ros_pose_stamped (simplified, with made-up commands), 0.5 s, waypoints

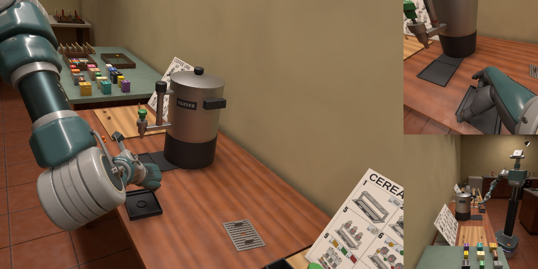R 332 -320 62, 40 40 -82, 69 -73 -2, 69, tips 15 -12 123, 15 101 125, 6 43 75, -10 40 66, -21 39 60. Base. Camera -438 -591 656, 89 11 -45, 18 -98 12
pose: {position: {x: 0.3317, y: -0.3196, z: 0.0615}, orientation: {x: -0.889, y: -0.350, z: -0.271, w: 0.118}}
gripper: {position: 0.0688}
thumb: {thumb_x: 0.0148, thumb_y: -0.0117, thumb_z: 0.1231}
index: {index_x: 0.0151, index_y: 0.1007, index_z: 0.1252}
middle: {middle_x: 0.0061, middle_y: 0.0434, middle_z: 0.0745}
ring: {ring_x: -0.0099, ring_y: 0.0399, ring_z: 0.0661}
little: {little_x: -0.0212, little_y: 0.0390, little_z: 0.0596}
base: {forward: 0.0000, left: 0.0000, turn_left: 0.000}

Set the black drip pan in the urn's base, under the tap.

pose: {position: {x: 0.2751, y: -0.3499, z: 0.0466}, orientation: {x: -0.916, y: -0.290, z: -0.264, w: 0.084}}
gripper: {position: 0.0694}
thumb: {thumb_x: 0.0148, thumb_y: -0.0119, thumb_z: 0.1230}
index: {index_x: 0.0149, index_y: 0.1052, index_z: 0.1234}
middle: {middle_x: 0.0061, middle_y: 0.0433, middle_z: 0.0744}
ring: {ring_x: -0.0099, ring_y: 0.0397, ring_z: 0.0657}
little: {little_x: -0.0210, little_y: 0.0391, little_z: 0.0597}
base: {forward: -0.0001, left: -0.0002, turn_left: 0.000}
